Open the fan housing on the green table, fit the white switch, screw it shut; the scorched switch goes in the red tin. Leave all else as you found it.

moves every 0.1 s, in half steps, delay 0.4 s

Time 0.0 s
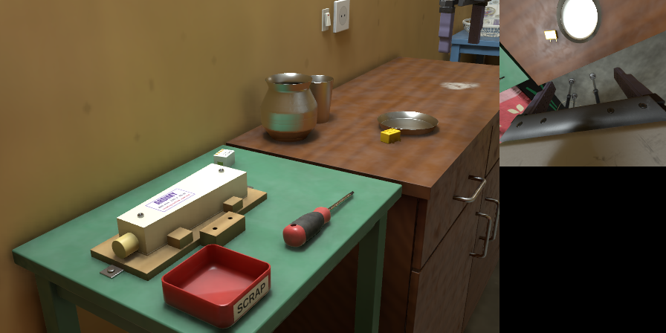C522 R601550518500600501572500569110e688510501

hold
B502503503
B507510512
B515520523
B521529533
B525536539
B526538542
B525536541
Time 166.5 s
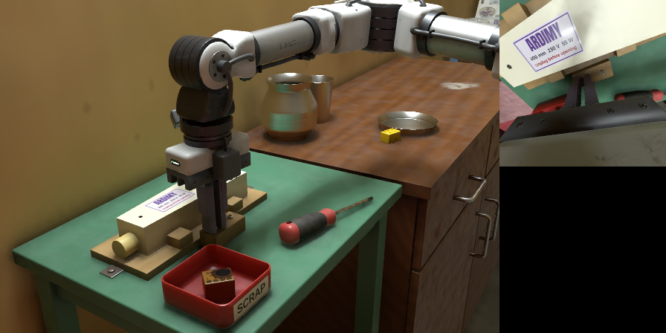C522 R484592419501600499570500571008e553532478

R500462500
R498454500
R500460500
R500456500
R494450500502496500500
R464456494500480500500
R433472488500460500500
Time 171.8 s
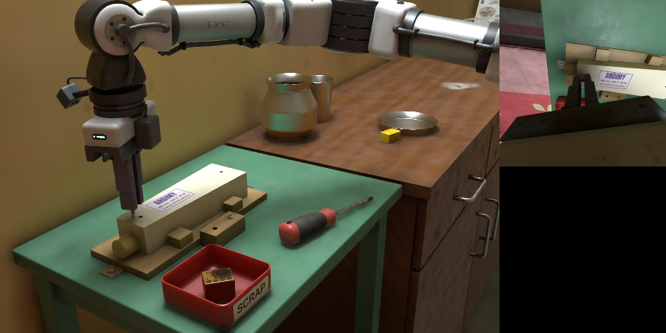C522 R458579414500600500525500597008e536528459

hold
R502496500
R502494500
R502494500
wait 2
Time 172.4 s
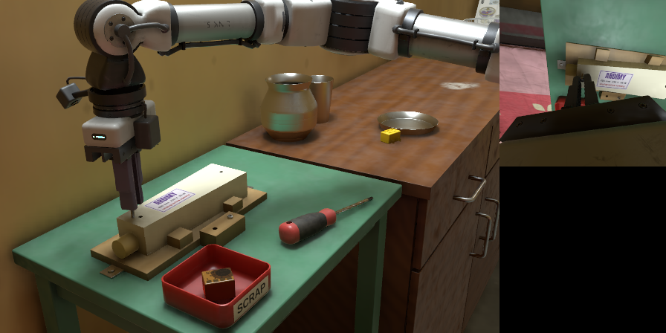C522 R458579414500600500525500597008e536528459

hold
R502500504
R504502506
hold
R502500502
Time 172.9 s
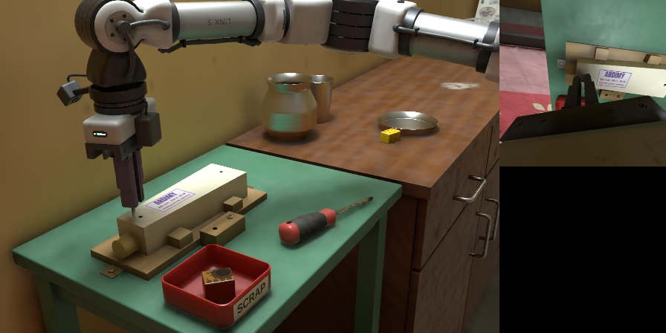C522 R458579414500600500525500597008e536528459

hold
hold
hold
R500500502
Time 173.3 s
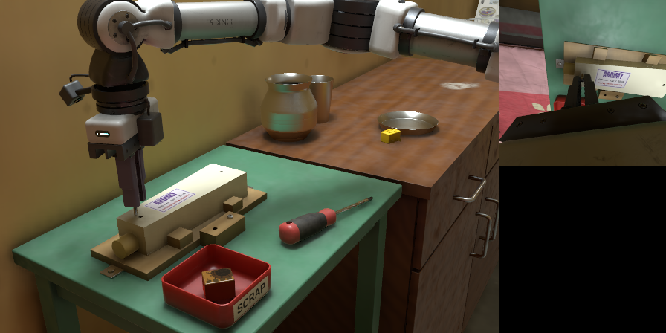C522 R459579415500600500525500597008e537528460

R500504502
R500508502
R500512500
R500512500
R500500500
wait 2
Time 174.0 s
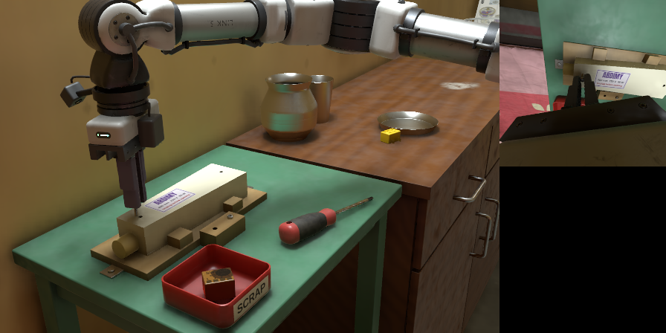C522 R459579415500600500525500597008e537528460

hold
hold
hold
R502496500
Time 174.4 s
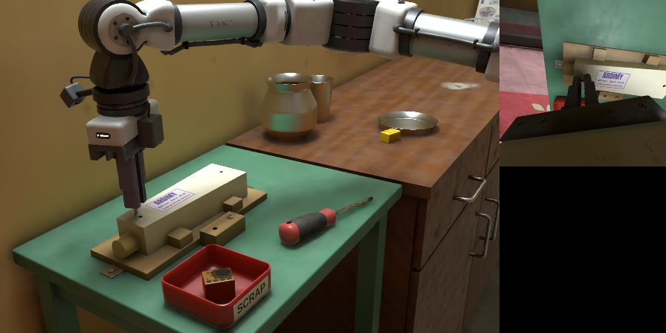C522 R459579415500600500525500597008e537528460

R502494500
R502494502
hold
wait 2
R502500502
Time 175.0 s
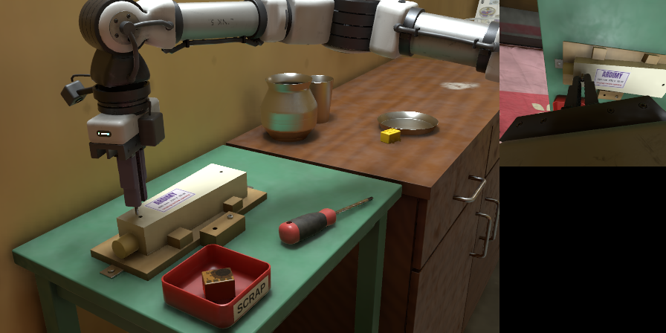C522 R459579415500600500525500597008e537528460

R504500504
hold
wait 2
R500502500
R500504502
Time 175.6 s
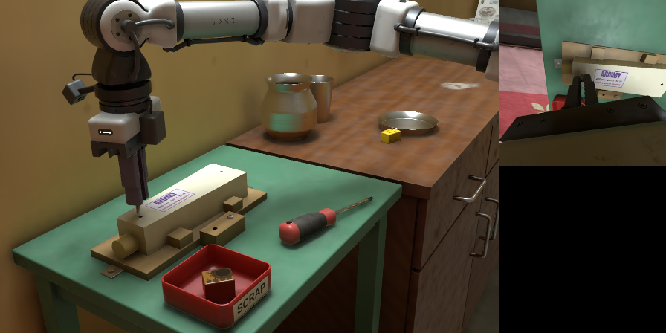C522 R460579416500600500525500597008e537528461

R500506502498502500500
R500508500
R500510500
R500500500
hold
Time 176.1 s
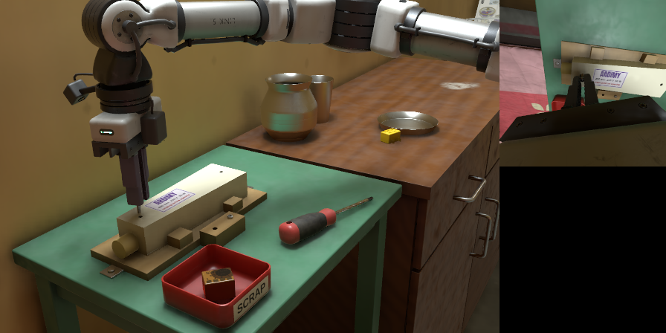C522 R460579416500600500525500597008e538528461

hold
hold
hold
hold
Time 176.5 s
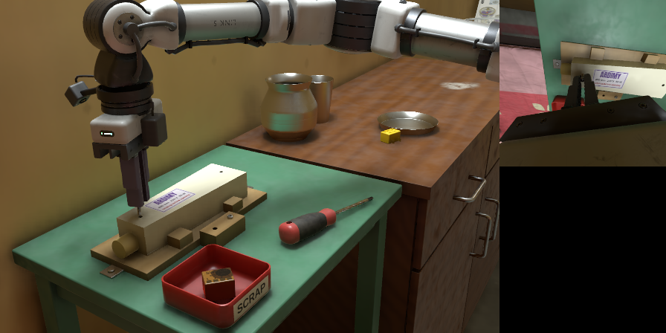C522 R460579416500600499526501597008e538528461

R502496500
R502494500
R500494500
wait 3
R502500500
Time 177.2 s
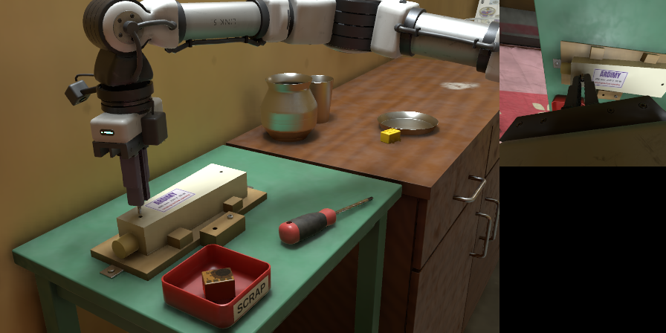C522 R460579416500600499526501597008e538528461

R504502498502498500500
hold
hold
hold
hold
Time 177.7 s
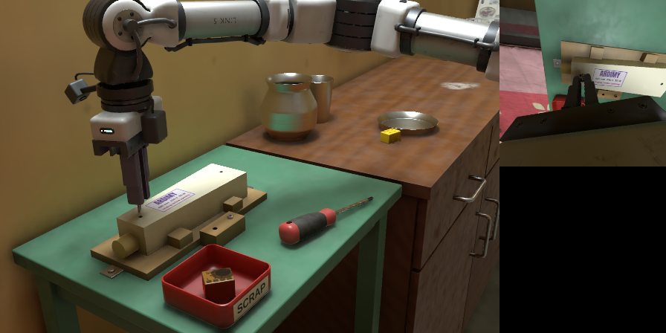C522 R460579416500600500526500597008e538528461

hold
R500504502
R502508502
R502512500
R500500500
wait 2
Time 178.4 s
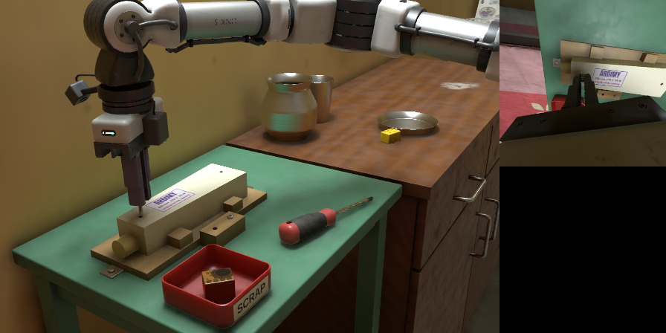C522 R460579416500600500525500597008e538528461

hold
hold
hold
hold
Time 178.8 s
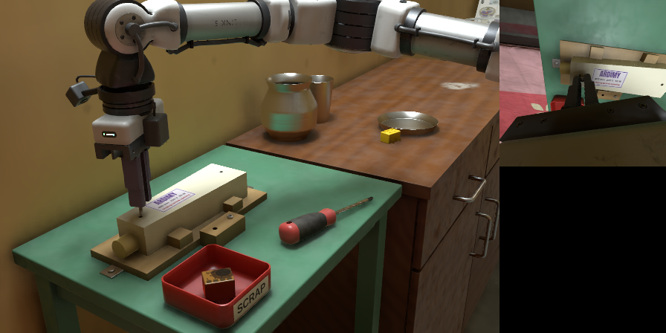C522 R460579416500600500525500597008e538528461

R500496500
R500494498
R500494498
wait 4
R500502500
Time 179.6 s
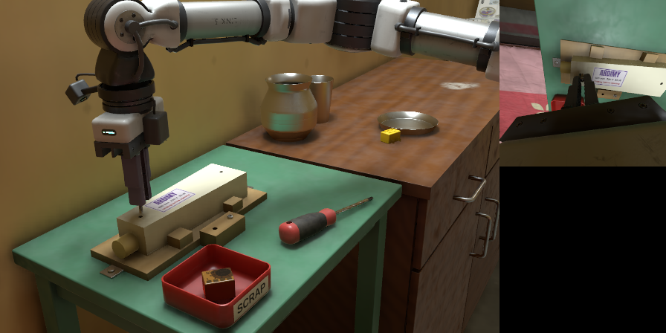C522 R460579416500600500525500597008e538528461

hold
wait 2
R500500496497500490500
R498500492493500480500
R496500492495500484500
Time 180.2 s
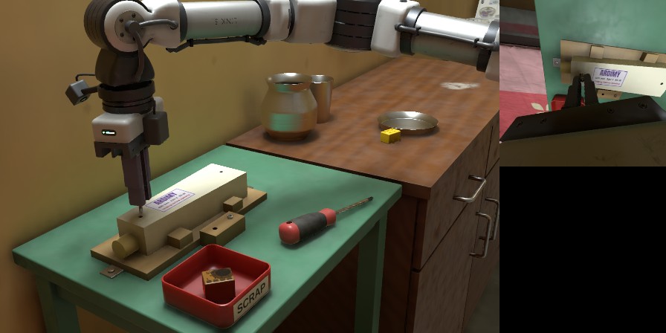C522 R460579416500600500525500597008e538528461

hold
hold
hold
hold
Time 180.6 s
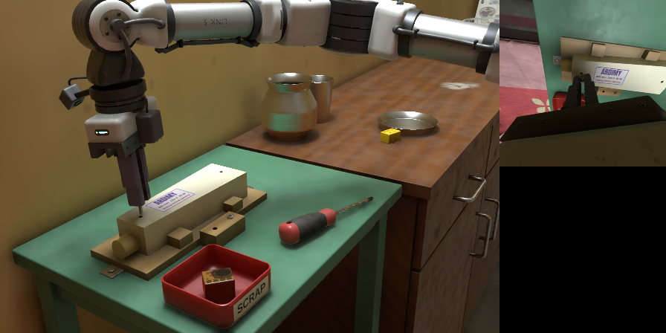C522 R460579415509600497525501597008e536528458

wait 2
R500502500
R500506500
R500510500
R500512500
R500512500
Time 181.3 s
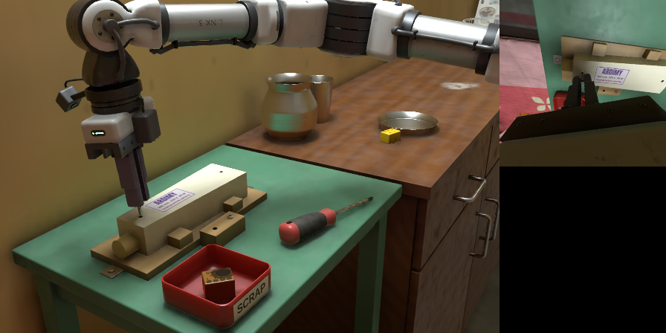C522 R460579415509600497525500597008e535529457

R500512502
R500512502
R500512500
R500510500
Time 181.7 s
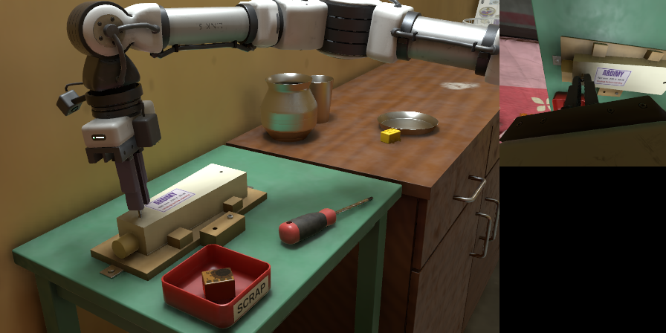C522 R460580415509600497525501597008e535529457

hold
R500502500
R500500500
hold
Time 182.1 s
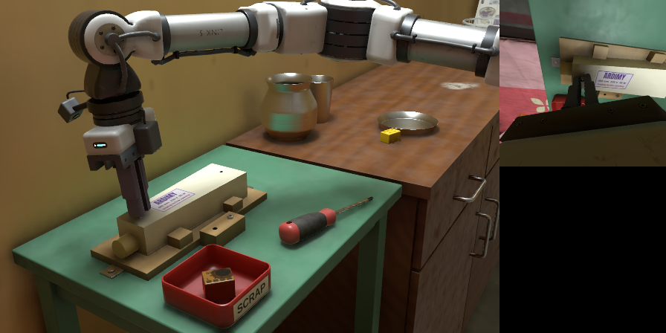C522 R460583415509600497525500597009e535531457

hold
hold
hold
hold
R500500500500500498512
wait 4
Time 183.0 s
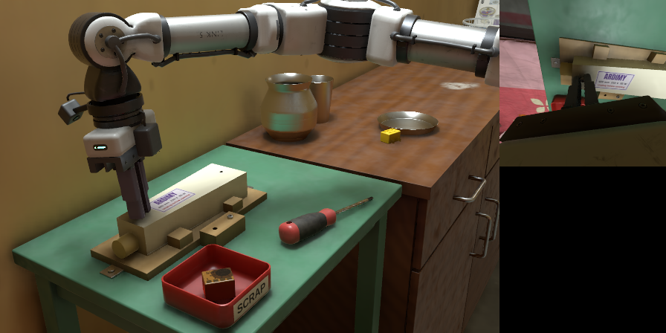C522 R460583415510599497525500597008e535531457

hold
R500494500
R500488500
R500478500
R504474502
R524482509500488504500
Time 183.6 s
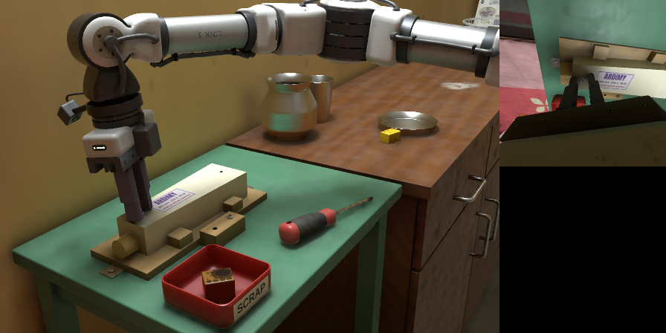C522 R460583415510599497525500597020e535531457

R549494521500476506500
R574500532500462508500
R590500537500454508500
R598502539500450508500
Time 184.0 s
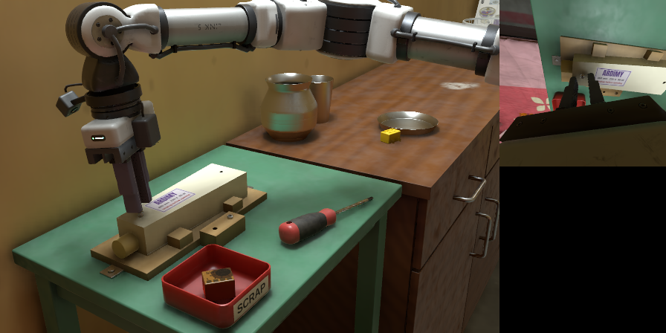C522 R460580415510599497525500597020e535529457

R596508537500450508500
R575524528500462506500
R547542519500476504500
R522548507
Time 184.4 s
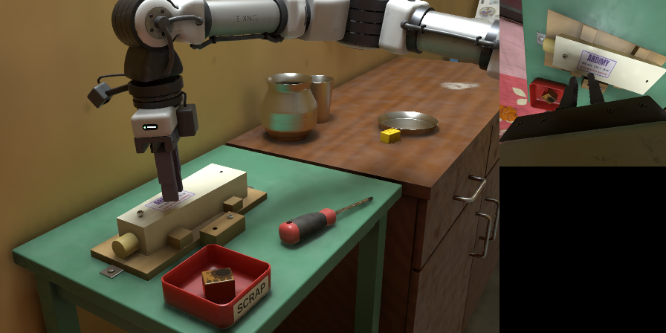C522 R473579421505600499502501600020e545528471

R508540502
R502522500
hold
hold
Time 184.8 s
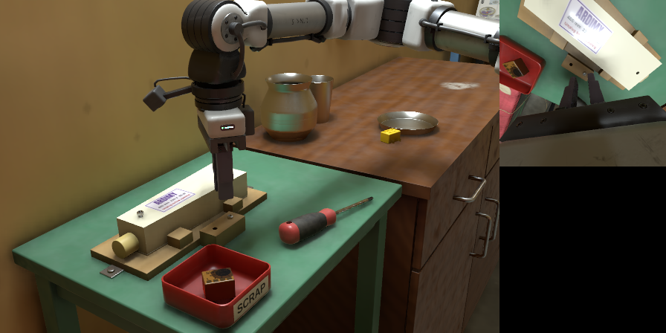C522 R489583426499600500475500597020e559531483

hold
R498508502
R496516504
R498518504
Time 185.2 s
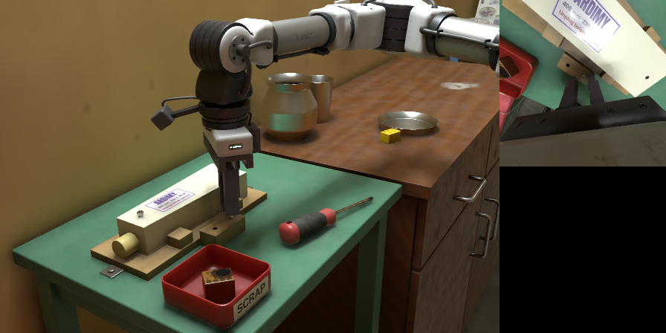C522 R490589427500600500474500597020e560533484

R500512502498498500500
R500508500
R500504500500500500500
hold
R500500500
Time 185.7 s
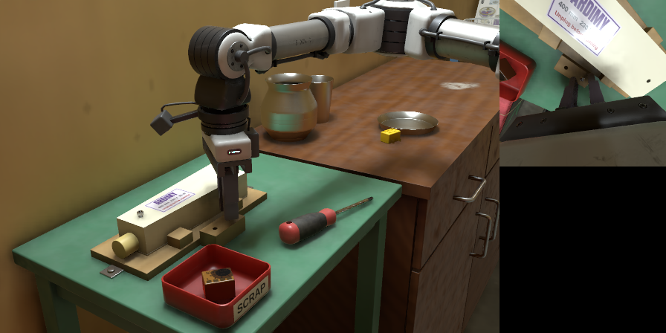C522 R489591427500600500474500597020e560535484

hold
R500500500500500500496
hold
hold
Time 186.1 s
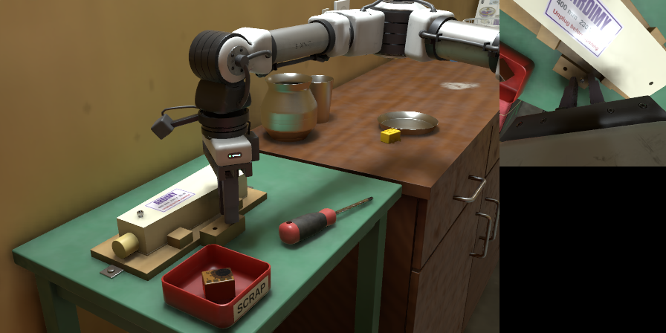C522 R489592427500600500474500597020e560535484

hold
R500500500500500500496
R500500500500500500496
R500500500500500500496
hold
R500500500500500500497
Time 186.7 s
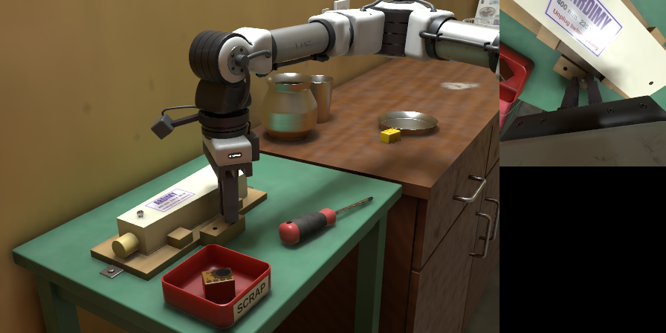C522 R489592427500600500474500597016e560535484

hold
hold
hold
hold
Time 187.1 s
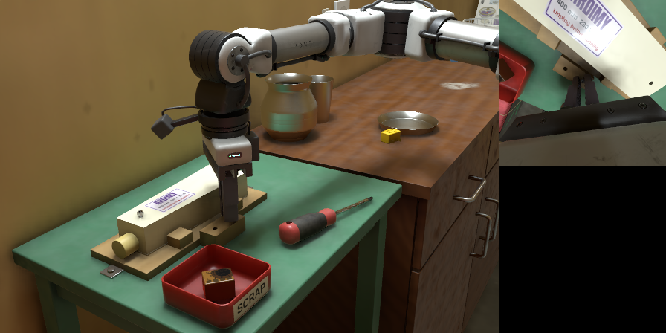C522 R489592427500600500474500597009e560535484

hold
R500480500
R500460500
R500454500
R500460500
R500456500
R498450506
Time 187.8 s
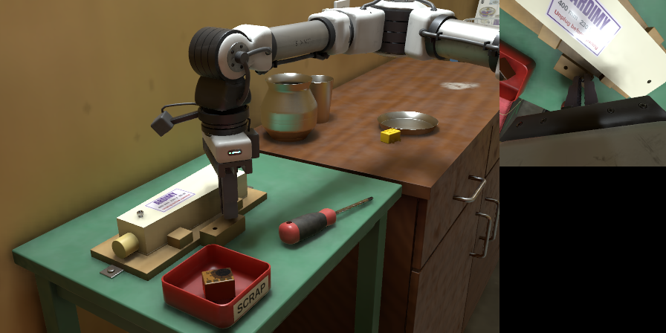C522 R489588427500600500474500597007e560533484

R494456534500508500500
R489470565500516500500
R485486587500522500500
R483496591500522500500
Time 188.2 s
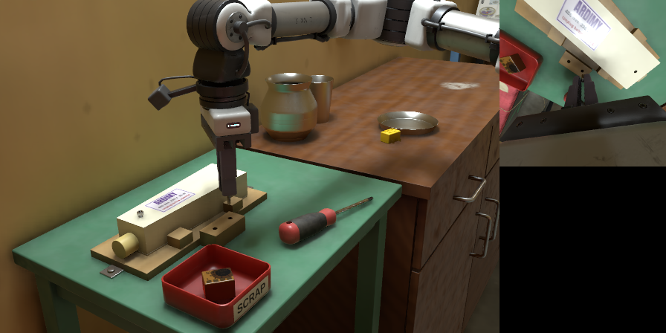C522 R489580427500600500474500597007e560530483

R486500581500520500500
R489502565500516500500
R494500538500510500500
R497500514
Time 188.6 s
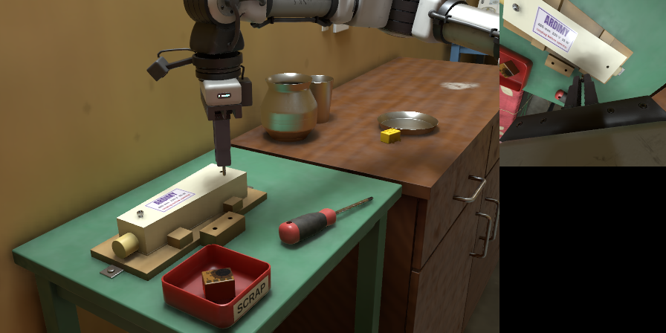C522 R487575443500600500487500599007e565527486

hold
hold
hold
hold
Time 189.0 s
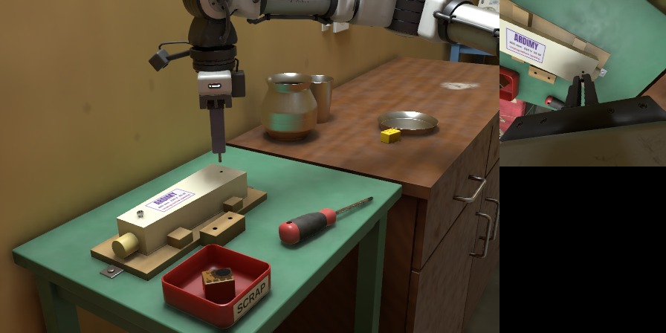C522 R485575452500600499494501600007e568527488

R500504500
R502510500
R502514500
R502512500
R500512500
R500512500
R500512500
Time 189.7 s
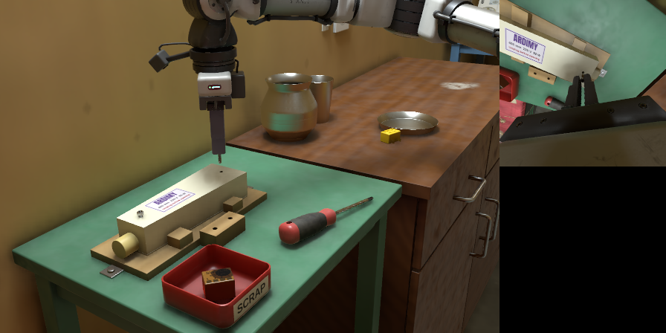C522 R485576452500600499494501600007e568528488

R500512498
R500512498
R500512500
R500512500
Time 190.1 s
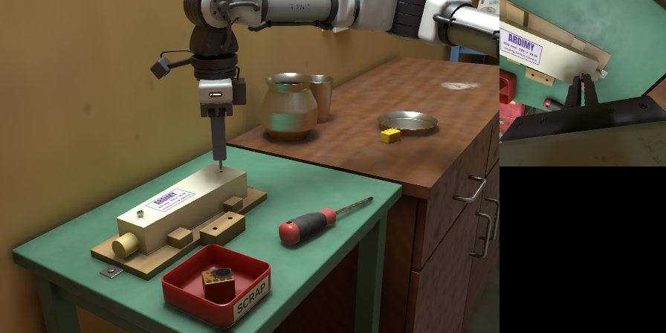C522 R485579452500600499494501600007e568529488

R500512500
R500512500
R500510500
hold
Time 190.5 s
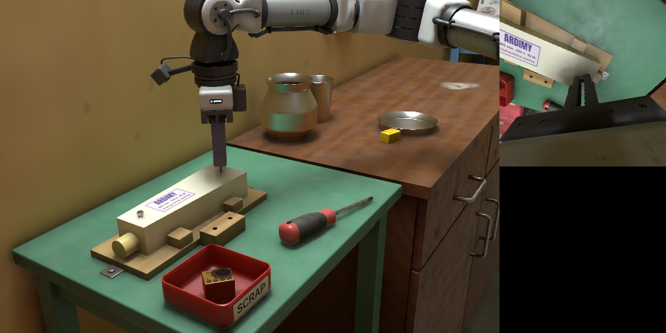C522 R485581452500600499494501600007e568530488

R500500500
hold
hold
hold
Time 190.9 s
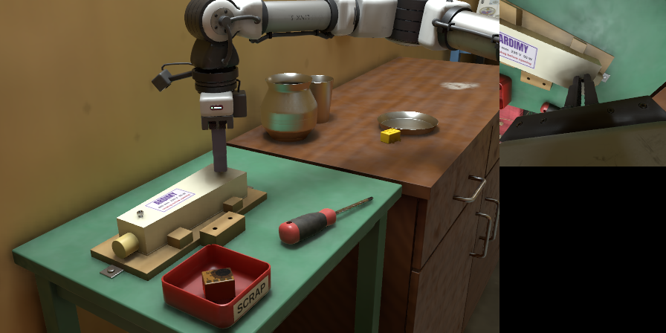C522 R485583452500600499494501600007e568531489

hold
hold
R500500500500500500513
hold
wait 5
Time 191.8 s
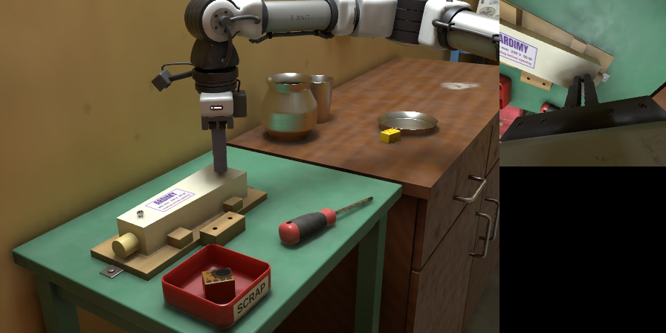C522 R485583452500600500494500600007e568531488

hold
R500494500
R500488500
R500478500
R502474496502498498527
R517482481504488492500
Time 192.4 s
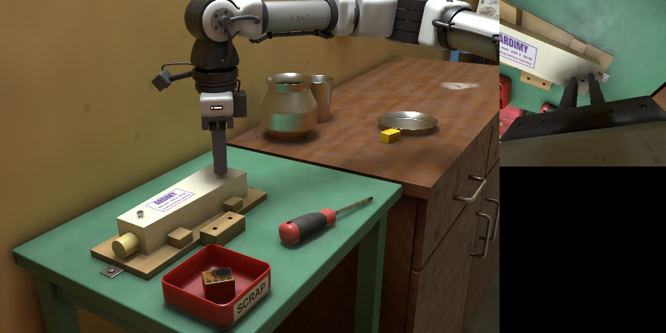C522 R485583452500600499494500600020e568531489

R534492462507476484500
R553500443509464476500
R564500429511458473500
R570498424512454469500e466454468
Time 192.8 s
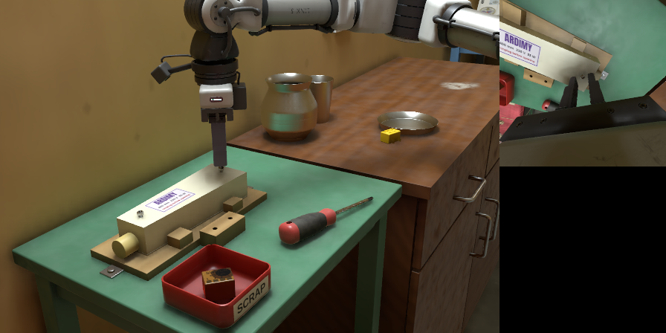C522 R486579451500600500493500600021e567528488

R570496426512452469500e462450462
R570498430514450467500e454460456
R564502435514450467500e453456447
R545504450509466476500e464466458
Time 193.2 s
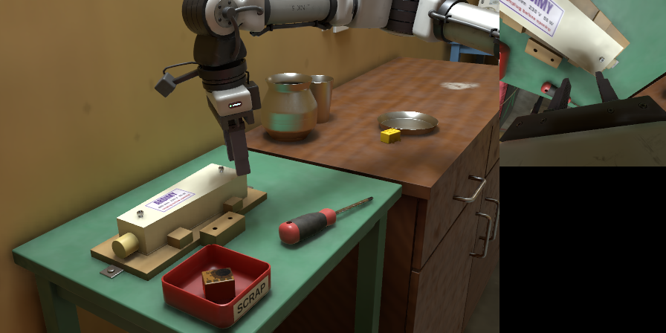C522 R495578441513599508472496596047e563526485

R526508469e483484479
R513508487
hold
hold
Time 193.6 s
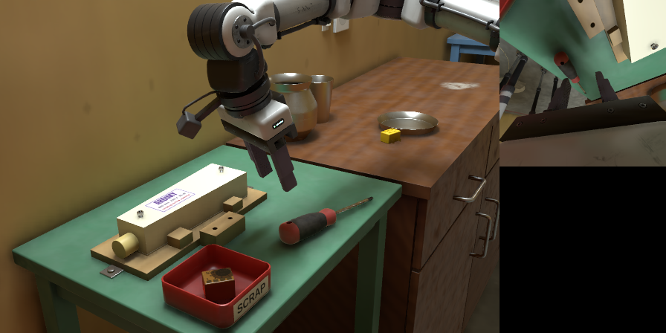C522 R509578427529592524440498580047e555516476

hold
R504514498
R508530496500498500500
R512544497
